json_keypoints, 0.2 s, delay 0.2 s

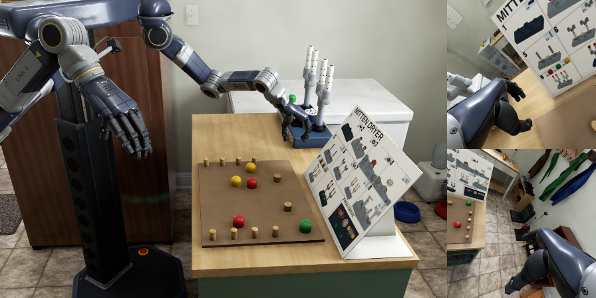R 464 -362 370, 0 0 -100, 100 0 0, 96, tips 15 -12 123, 21 106 124, 4 106 125, -13 107 122, -28 104 102. L 583 325 118, 0 0 -100, -79 -61 0, 48, tips 15 -16 125, 24 -78 126, 6 -78 125, -10 -40 66, -22 -39 59. Base. Camera 1016 -884 756, -45 75 -48, 86 52 1
{"right": {"points": [464.3, -362.0, 490.4, 406.0, -361.9, 370.5, 522.0, -361.9, 370.3], "thumb": [15.0, -12.0, 123.1], "index": [21.1, 105.7, 124.2], "middle": [4.0, 106.3, 125.3], "ring": [-12.5, 106.7, 121.6], "little": [-28.1, 104.4, 102.2]}, "left": {"points": [583.7, 325.0, 237.6, 556.3, 304.6, 117.7, 610.0, 345.7, 117.5], "thumb": [14.7, -15.5, 124.6], "index": [24.2, -77.9, 125.5], "middle": [6.3, -78.4, 125.4], "ring": [-10.0, -40.3, 65.9], "little": [-21.8, -39.2, 59.3]}, "base": [0.0, 0.0, 0.000]}

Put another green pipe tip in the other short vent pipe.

{"right": {"points": [464.7, -362.5, 490.0, 406.4, -362.3, 370.2, 522.4, -362.3, 369.9]}, "left": {"points": [606.3, 273.6, 222.9, 578.2, 255.4, 102.8, 635.7, 291.6, 103.1], "thumb": [14.8, -15.3, 124.6], "index": [24.2, -78.0, 125.6], "middle": [6.2, -78.7, 125.3], "ring": [-10.0, -40.4, 65.6], "little": [-21.4, -39.1, 59.7]}}
